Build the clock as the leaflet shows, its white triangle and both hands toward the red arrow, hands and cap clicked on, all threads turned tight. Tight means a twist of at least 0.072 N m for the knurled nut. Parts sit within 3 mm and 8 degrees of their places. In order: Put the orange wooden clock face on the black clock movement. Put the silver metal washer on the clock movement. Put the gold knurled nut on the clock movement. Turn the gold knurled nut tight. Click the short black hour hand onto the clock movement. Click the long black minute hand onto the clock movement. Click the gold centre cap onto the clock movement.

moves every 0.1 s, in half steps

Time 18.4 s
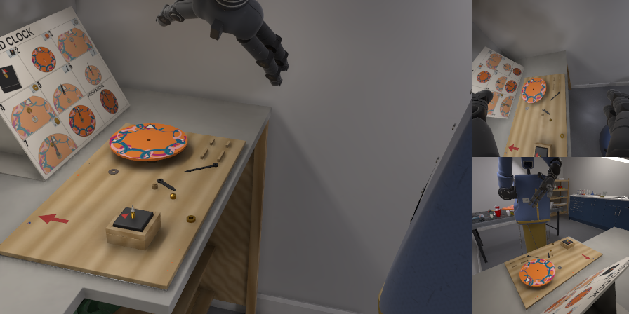C529 R498573483493568573592533478152t500386661i515612665m485612665e572439461

Rt500495495
hold
hold
R498514501498500501500t500506506i500494503m500494503
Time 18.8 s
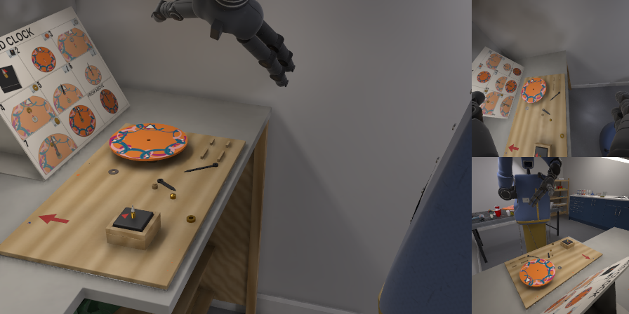C529 R498573483493568573592533478152t500381656i515618660m485618660e572439461

R493532508494498502500t500506505i500494503m500494503
R477550528484492505500t500506505i500494503m500494503
R463560549471486508500i500499500m500499500e504518632
R453556567463484511500t500505504i500498502m500498502e528516653
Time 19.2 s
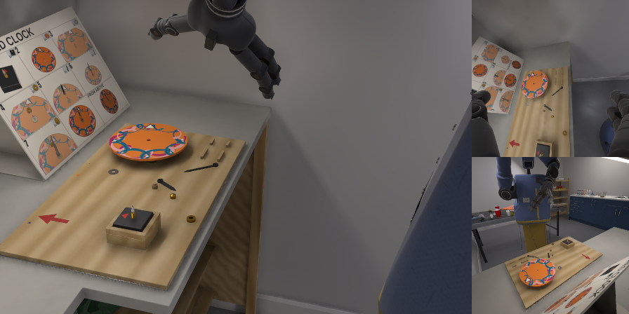C529 R493583488488575565592533478152t500387662i515612663m485612663e570443476

R448546573460482514500t500502502i500498502m500498502e544526671
R443540577461480515500t500503501i500496502m500496502e552542690
R437540582462480517500t500499500i500498501m500498501e554560696
R434544587464478515500e551574686
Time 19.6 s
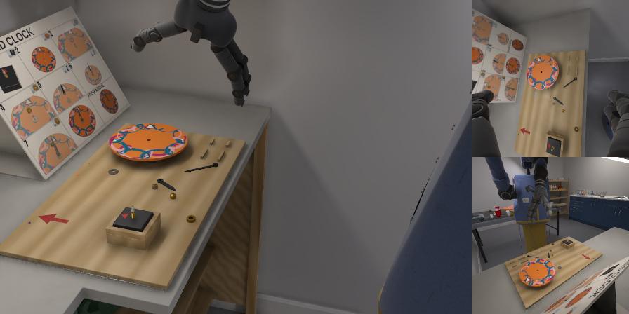C529 R481593504474588540591536480152t500390664i515609665m485609665e578451511

R430548590468478515500t500499500e543586669
R428552589475480514500e527590642
R426560588485484509500e500586604
R431570581490486497500e466580567
